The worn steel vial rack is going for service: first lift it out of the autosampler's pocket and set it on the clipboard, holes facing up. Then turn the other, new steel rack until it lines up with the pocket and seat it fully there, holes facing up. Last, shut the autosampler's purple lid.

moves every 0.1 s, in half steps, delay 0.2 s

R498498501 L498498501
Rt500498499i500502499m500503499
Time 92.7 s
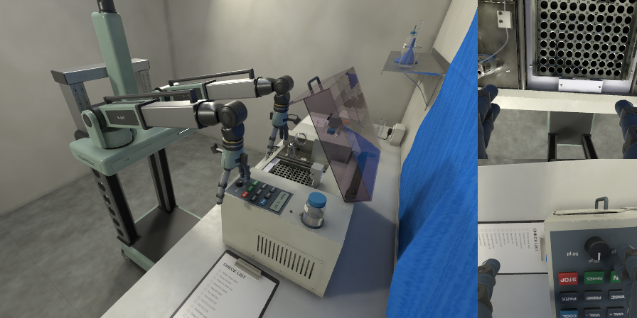C532 R497617391500600500553500585126t500425646i512574647m488574647e476560405 L542615464500600500447500415126t500575645i512426647m488426647e521559477

Rt500490494i500510495m500510495
Rt500481488i500520489m500520489 L500498500
R500498500t500477483i500524485m500524485
Rt500482485i500519486m500519486
Rm500511491
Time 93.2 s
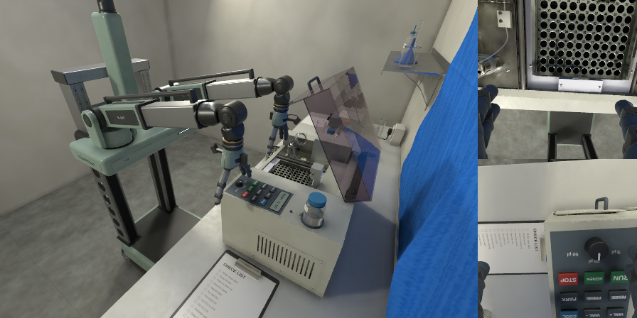C532 R497617391500600500553500585126t500412638i512588640m488587640e476560405 L542615464500600500447500415126t500575645i512426647m488426647e521559477

hold
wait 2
Lt500502499i500498499m500498499
Lt500510494i500490495m500490495
Lt500519488i500480489m500480489
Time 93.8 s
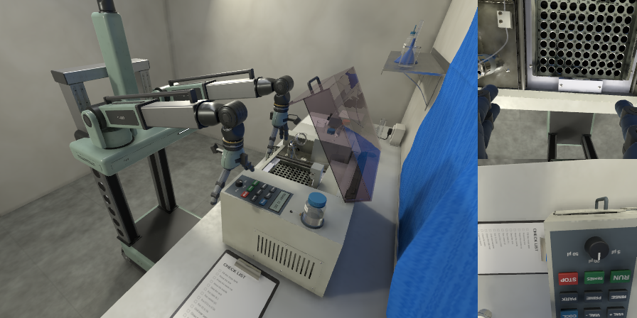C532 R497617391500600500553500585126t500398626i512601630m488602629e476560404 L542615464500600500447500415126t500575645i512426647m488426647e521559476

Lt500523483i500476484m500476484
Lt500518485i500481486m500481486
hold
Lt500504496i500495496m500495496
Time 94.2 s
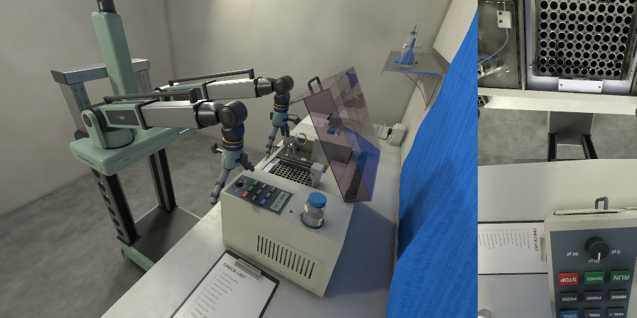C532 R497617391500600500553500585126t500398626i512601630m488602629e476560404 L542615464500600500447500415126t500596632i512405635m488405635e521559476

hold
Rt500501501i500499501m500499501 Lt500499501i500501501m500501501
R498486501t500512510i500487508m500487508 L503504492499500498500t500488510i500513508m500513508
R494468500 L507514480498500494500
R470460491t500512510i500488508m500489507 L515530459494500492500t500487510i500512507m500512507
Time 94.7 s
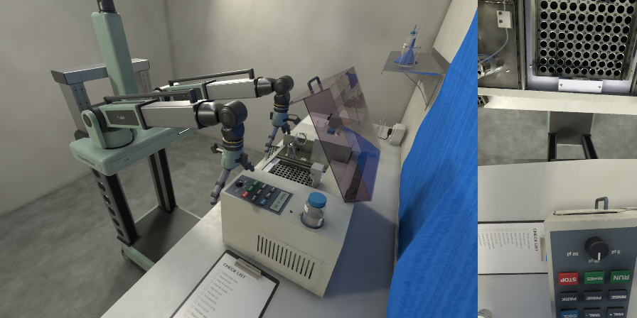C532 R497617391500600500553500585126t500399626i512600630m488602629e476560404 L542615464500600500447500415126t500601626i512399630m488399630e521559476

R436466477499500498500t500511508i500490507m500490506 L524544438492500486500t500488509i500510507m500510507
R404484463t500511508i500487508m500487509 L531554424489502483500t500489508i500512508m500512508
R385500453499500498500t500511507i500487507m500487508 L532560417489502483500t500489507i500511507m500511507
R376514448499500498500t500511505i500487505m500488506 L530552427489502485500t500488505i500513506m500513506
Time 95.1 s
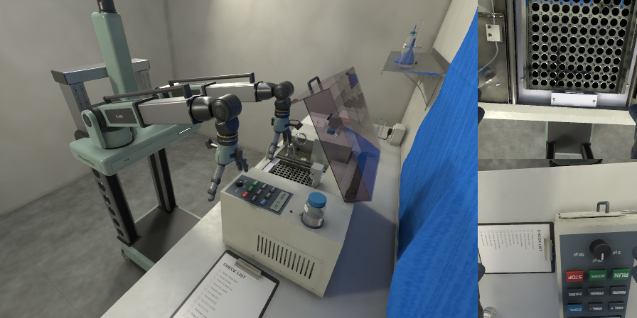C532 R491611389500600500553500585126t500414639i512585640m488586639e473556404 L545620457505600497447500415126t500585639i512414640m488414640e522562473

R375520446t500510503i500490502m500488503 L523542442492500486500i500507502m500507502
R374522445497500499500t500508501i500494501m500496501 L515526463t500495502i500505502m500505502
R374522445497500499500m500496500 Lt500502500i500505501m500505501
R374522445t500500501i500493502m500492502 L501504493t500498500i500505501m500505501
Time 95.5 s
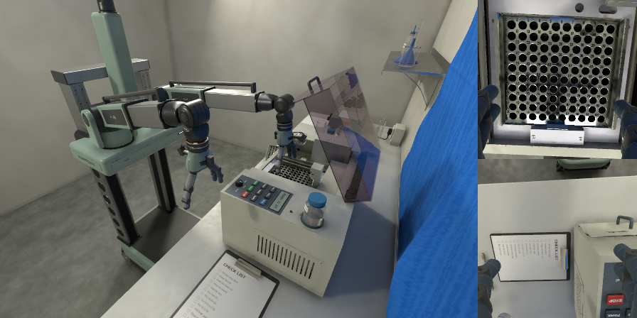C532 R472614381502600500553499585125t500428645i512569646m488571646e455558398 L550628445513599492446500416126t500572646i512427646m488427646e522570465

R374524445t500498500i500500501m500498500 L499500498t500488503i500516503m500516503
R374524445497500499500t500501500i500501500 Lt500498500i500501500m500501500
R374524445 Lt500493502i500505501m500505501
R374522445t500501500 Lt500504498i500494499m500494499
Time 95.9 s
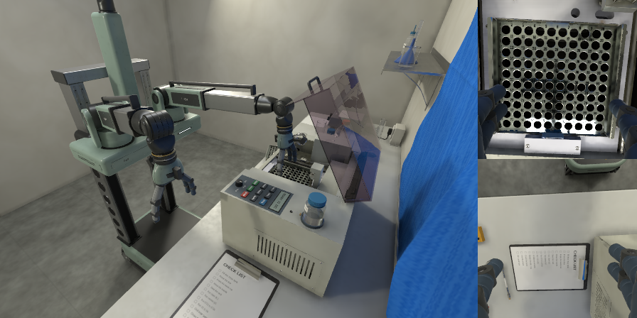C532 R454617373503600499553500585120t500429646i512566648m488566647e437561392 L550630443514599491447500415117t500569647i512434647m488434647e522572464

R374522445499500498500 Li500495499m500495499
R374522445
R375522446
R375522446497500499500
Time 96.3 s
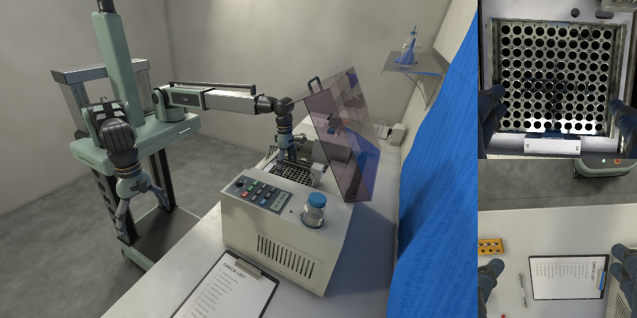C532 R432622363504600498553500585121t500430646i512568647m488568646e419565386 L550630443514599491447500415119t500569646i512433647m488433647e522572464

R374522445
R374524445497500499500
R374524445
R377522446497500499500
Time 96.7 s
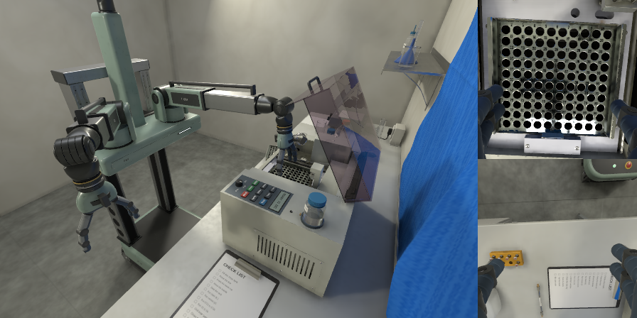C532 R414625355505600498553500585121t500430646i512568647m488568646e402568380 L550630443514599491447500415121t500570646i512432647m488432647e522572464

R382520448
R399518456
R423514467
R450508480
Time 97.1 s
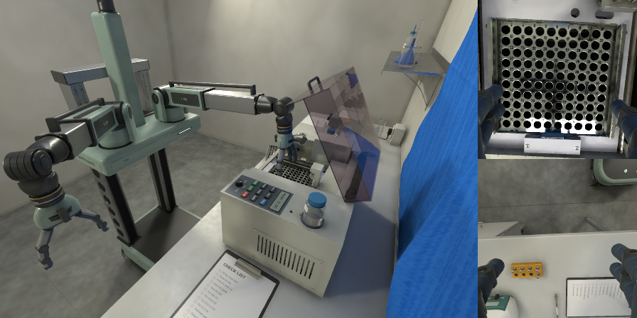C532 R394629346506600497553500585121t500430646i512568647m488568646e385571373 L550630443514599491447500415121t500570646i512432647m488432647e522572464

R474502489
hold
hold
hold
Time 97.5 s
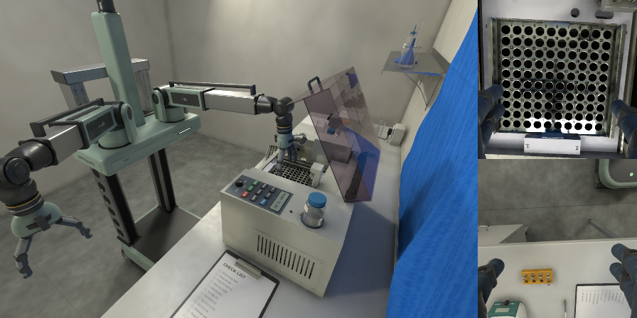C532 R384631342506600497553500585121t500430646i512568647m488568646e377573369 L550630443515599491447500415121t500570646i512432647m488432647e522572464

hold
hold
hold
R501496502 L501498502
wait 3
R501498502 L509508496
L517518493
L519530490
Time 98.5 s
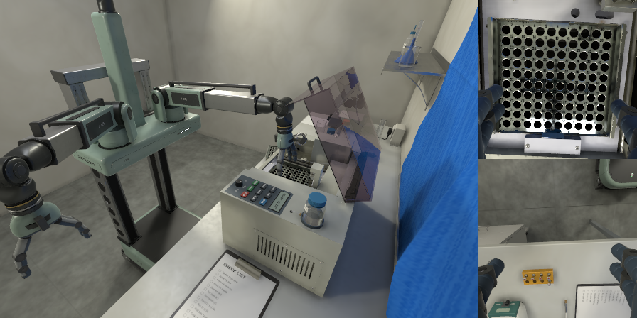C532 R383631342506600496553500585121t500430646i512568647m488568646e377573369 L550630443515599491447500415121t500570646i512432647m488432647e522572464

L518536490500498500500
L512538493
L507536497
L504532498
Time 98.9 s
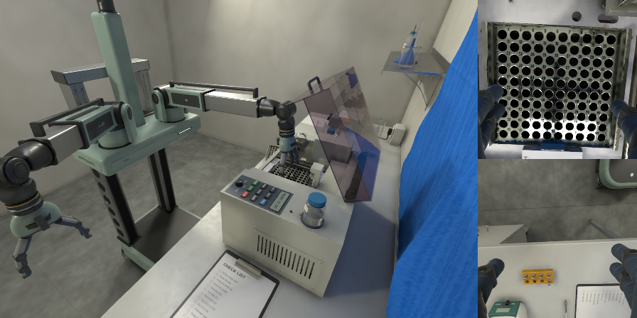C532 R383631342506600496553500585121t500430646i512568647m488568646e377573369 L553634442514599491447500415121t500570646i512432647m488432647e524575462

L501528502
L501518502
hold
hold
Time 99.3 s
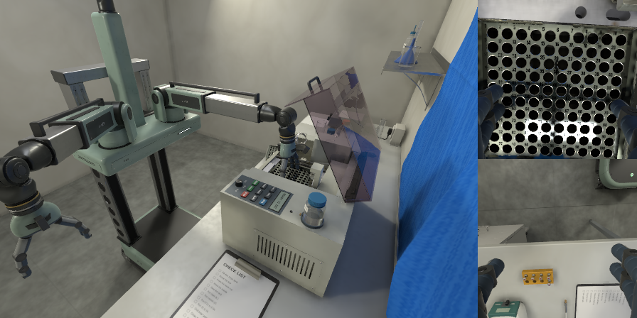C532 R383631342506600496553500585121t500430646i512568647m488568646e377573369 L554639441515599491447500415121t500570646i512432647m488432647e525580462

L500504500t500505500i500494499m500493499
L500506500t500508498i500491498m500490497
L500506500i500493498m500490497
L501506502
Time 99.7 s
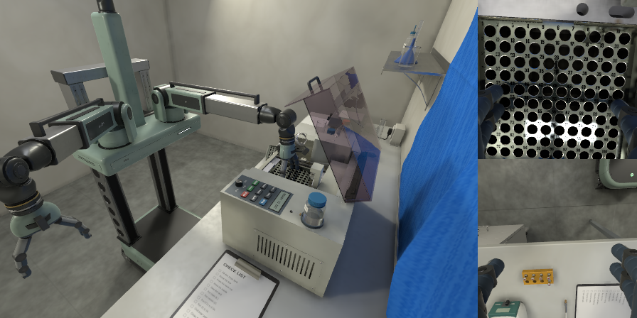C532 R383631342506600496553500585121t500430646i512568647m488568646e377573369 L554640441515599492447501415124t500571646i512430647m488429647e525581461

L500506500t500504499m500496499
L500506500501500497500t500504499
L499506498503500497500t500503498m500501500
L499506498505500496500
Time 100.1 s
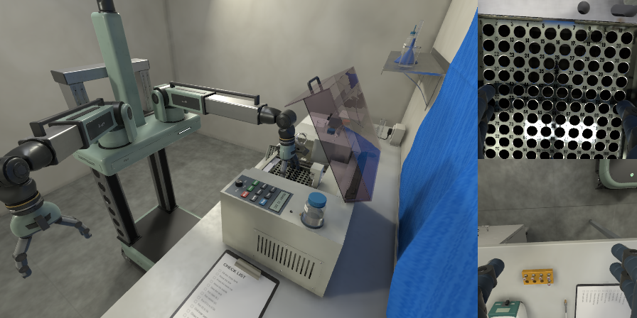C532 R383631342506600496553500585121t500430646i512568647m488568646e377573369 L554641442515599491447500415126t500576644i512423645m488420644e525582462

Lt500502498m500503501
R502498499
Lt500501500m500503501
Lm500503501
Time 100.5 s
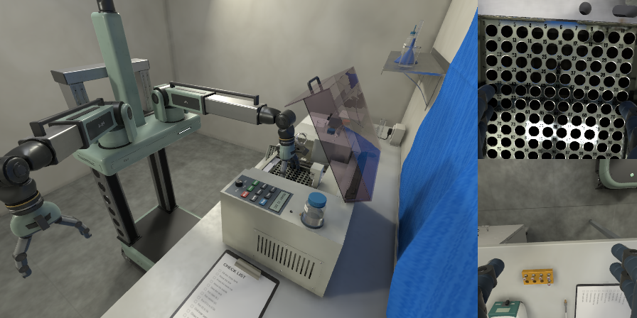C532 R383631342506600496553500585121t500430646i512568647m488568646e377573369 L554641442516598492448502415126t500579643i512423645m488421644e524582462

hold
Lm500503501
L498508496t500514490i500488492m500489492
Lt500523481i500480487m500478485
L497508497t500524480m500478485
L497506497t500525480i500481488m500478485
L497506499t500528480i500479486m500476483
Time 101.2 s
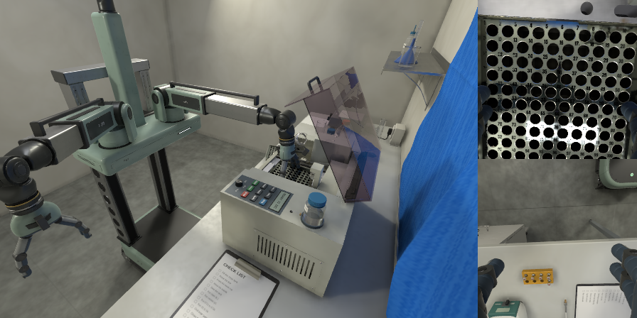C532 R384631342506600496553500585121t500430646i512568647m488568646e377573369 L554641442516598492448502415126t500580641i512419642m488419642e524582462

L498506501t500529480i500477484m500473481
L498504501506502500500t500531479i500474481m500471478
L501504502t500532478i500472479m500468476
Lt500534477i500470477m500466472
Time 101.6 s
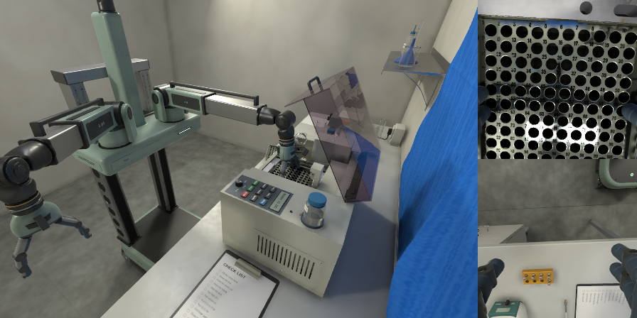C532 R383631342506600496553500585121t500430646i512568647m488568646e377573369 L554642442516598492448502415126t500579637i512418641m488418641e524582462

L502506504t500536475i500468475m500465468
L502500504t500538473i500466472
L502490504504500498500t500540469i500465467m500465465
L502478504t500541467i500464465m500466467
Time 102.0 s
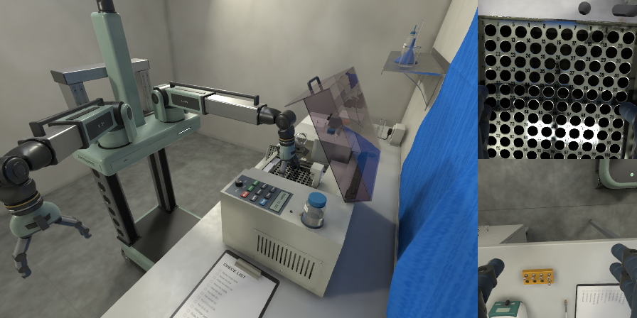C532 R383631342506600496553500585121t500430646i512568647m488568646e377573369 L554641442516598493447502415126t500577640i512417643m488417644e525582461

L502464504t500543464i500462462m500468468
L502452504t500544462i500463463m500470470
L502450506t500545460i500464464m500471471
L502458506t500545460i500466466m500473473
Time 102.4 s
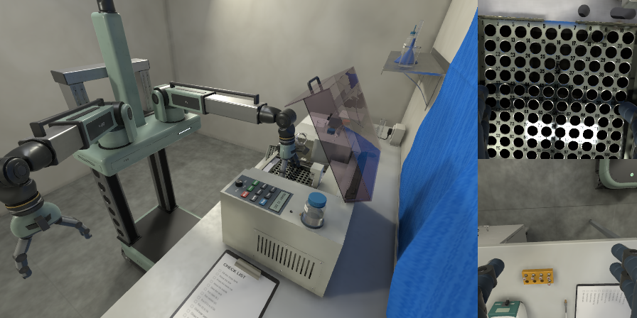C532 R384631342506600496553500585121t500430646i512568647m488568646e377573369 L554640442516598493448503415126t500577641i512417643m488417644e524581461

Lt500545460i500467467m500475474
Li500468469m500476475
Lt500544461i500467467m500475474
Lt500543462i500468468m500475474
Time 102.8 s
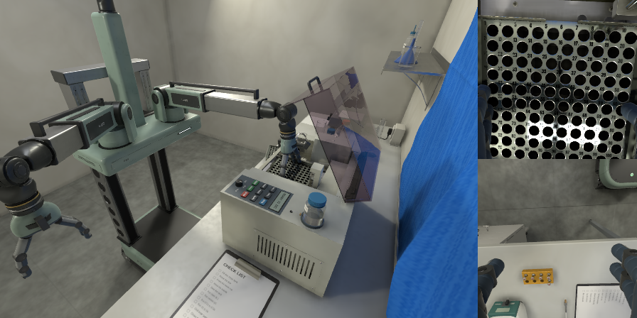C532 R384631342506600496553500585121t500430646i512568647m488568646e377573369 L555634442517598494448504415126t500579639i512419644m488419645e524576461

Lt500543462i500468468m500474473
Lt500542462i500470469m500474473
Lt500542462i500471470m500473473
Li500471471m500473473
